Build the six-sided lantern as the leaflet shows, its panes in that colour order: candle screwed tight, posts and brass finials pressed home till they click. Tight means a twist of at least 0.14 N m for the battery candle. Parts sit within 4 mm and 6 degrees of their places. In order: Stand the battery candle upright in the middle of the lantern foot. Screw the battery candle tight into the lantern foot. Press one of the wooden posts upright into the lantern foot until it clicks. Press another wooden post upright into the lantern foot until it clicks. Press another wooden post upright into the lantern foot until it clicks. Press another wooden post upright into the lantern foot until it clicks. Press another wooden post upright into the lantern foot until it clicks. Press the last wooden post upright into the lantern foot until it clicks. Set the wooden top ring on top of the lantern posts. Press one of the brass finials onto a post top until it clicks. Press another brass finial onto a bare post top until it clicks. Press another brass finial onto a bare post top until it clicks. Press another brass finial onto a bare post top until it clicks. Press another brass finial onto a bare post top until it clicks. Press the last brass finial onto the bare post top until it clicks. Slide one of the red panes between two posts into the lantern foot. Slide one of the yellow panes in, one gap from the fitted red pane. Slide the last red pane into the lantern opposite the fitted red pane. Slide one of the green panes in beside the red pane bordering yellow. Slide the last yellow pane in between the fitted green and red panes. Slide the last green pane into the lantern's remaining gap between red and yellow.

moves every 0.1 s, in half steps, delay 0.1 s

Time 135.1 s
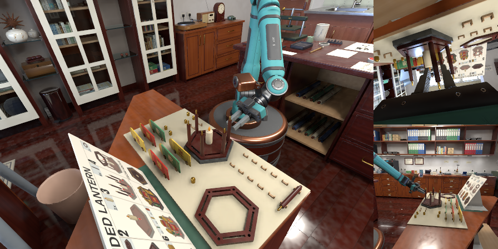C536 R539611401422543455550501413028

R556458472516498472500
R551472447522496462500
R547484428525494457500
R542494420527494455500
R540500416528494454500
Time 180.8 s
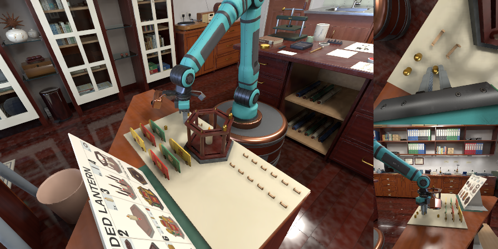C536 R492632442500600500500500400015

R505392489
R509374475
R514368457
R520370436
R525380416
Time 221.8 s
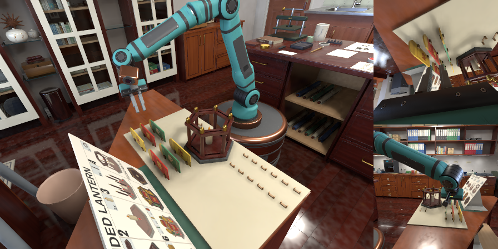C536 R445606425532576443587500549018

R481552507492480495500
R493542503
R500526500
R503512499
hold
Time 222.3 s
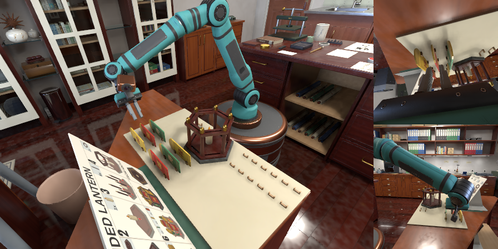C536 R441615426543571444580500561018

hold
R502498501
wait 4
R504496498
hold
hold
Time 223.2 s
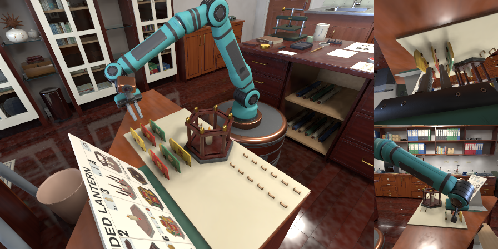C536 R441616426543571444580500561018

hold
hold
R503518499
R504538500
R504554500
R503556499
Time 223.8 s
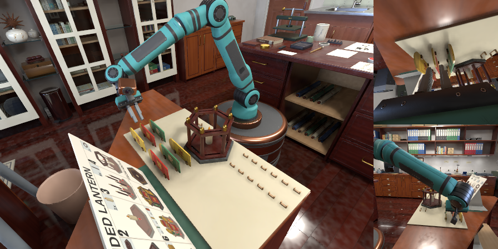C536 R441619426543571444580500561018

R503546499
R502534501
R502524501
R502516501500500500500
R502510501
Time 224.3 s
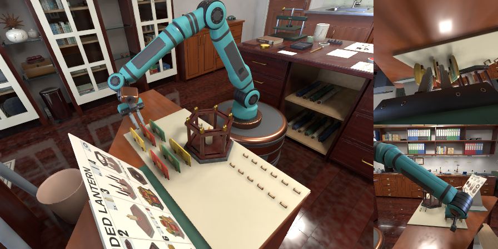C536 R441628426543571444580500561018

R503504499
hold
R503498499500500500482
hold
hold
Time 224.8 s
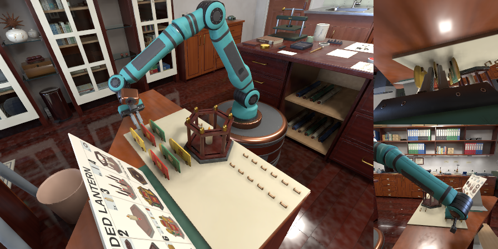C536 R441629426543571444580500561003

hold
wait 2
R502478501
R502454501
R503424499504500505500
R506402502509500508500
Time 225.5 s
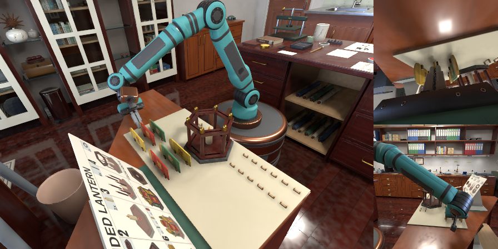C536 R441626426543571444580500561003

R512384500519500515500
R519372500528500523500
R530368498535500527500
R540368497538500529500
R551372495540500530500
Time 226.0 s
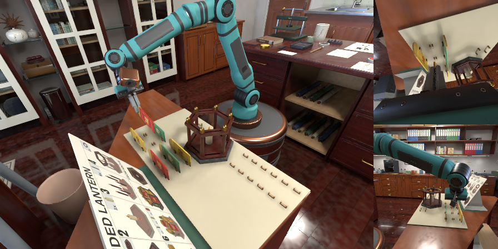C536 R444604425534583456579500561003

R561378494540500530500
R573384490540500530500
R581390488539500532500
R591396485539502532500
R598404485540502530500
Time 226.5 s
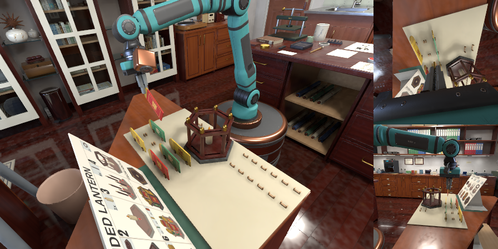C536 R457581424515597481580500561003

R605412482540502530500
R610420481540500530500
R616428479540500530500
R620434480540500530500
R623442479540500530500
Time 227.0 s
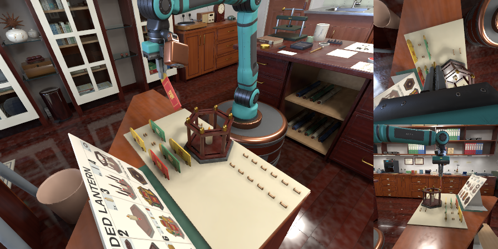C536 R475566420496600506580500560003

R624448478541500529500
R627454477541502529500
R629462476541502529500
R632470476540502530500
R632478476540500530500
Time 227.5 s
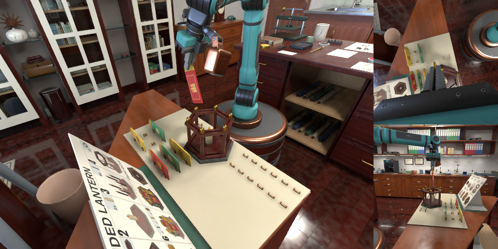C536 R501556415474590535580500559003

R631486475538500529500
R628498475536500526500
R608518480527502520500
R585536483518502512500
R550542492
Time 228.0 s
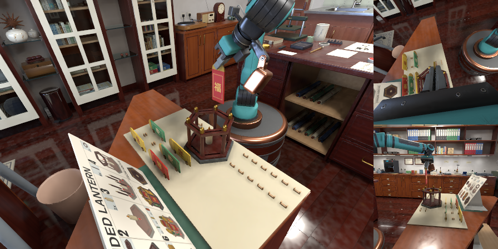C536 R526556410459573555580500559003

R524538496
R509524501
R503512502500500500500
hold
hold
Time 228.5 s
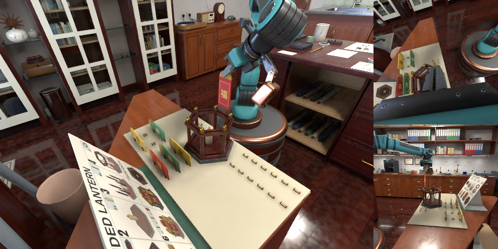C536 R530562409458571557581500559003

hold
hold
hold
R498498503
R497498505
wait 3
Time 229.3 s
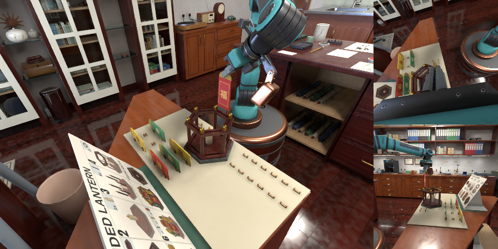C536 R530562409458571557581500559003

hold
R500500504
R500504504
R500514504
R501524503
R501530503
R501528503
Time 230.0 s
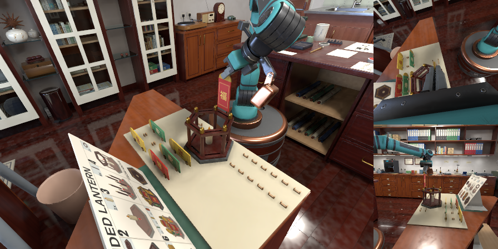C536 R530564409458571557581500559003

R501522503500500500500
R501518503
R499514502
R499510502
hold
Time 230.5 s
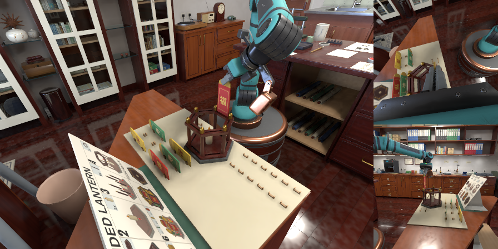C536 R530569409458571557581500559003

hold
hold
hold
R501518503
R501540503
R501560503
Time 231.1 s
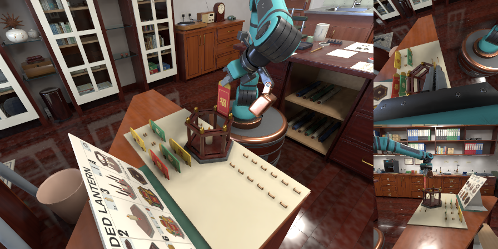C536 R530570409458571557581500559003

R501570503
R501572503
R500572504
R501572503
R501570503
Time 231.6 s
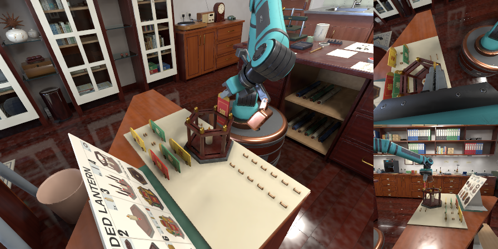C536 R530584409458570557581500559003

R501558503
R499546502
R499530502
R499524502
R501520503
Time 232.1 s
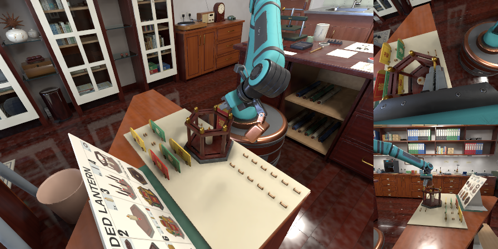C536 R530595409458570557581500559003

R501516503
R501510503
hold
hold
hold
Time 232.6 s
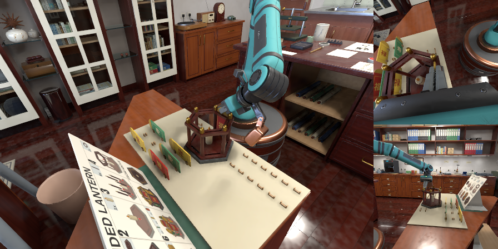C536 R530599409458571557581500559003

R499498502500500500515
hold
hold
hold
R501494503
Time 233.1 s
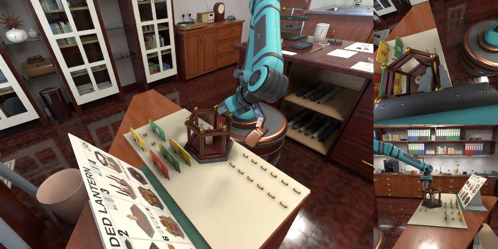C536 R530599409458570557581500559018

R505478496
R508460491
R504442486498500499500
R491436487497500498500
R457448493488500490500
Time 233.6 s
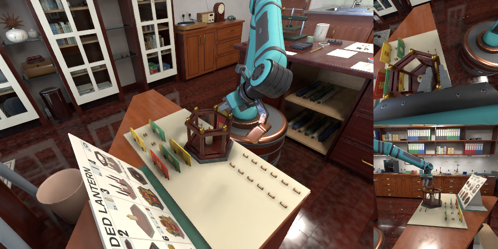C536 R531593407458571557581500559018

R420464503478500483500
R395484511467500477500
R386496514461500472500
R386506514459498471500
R386510514457498470500
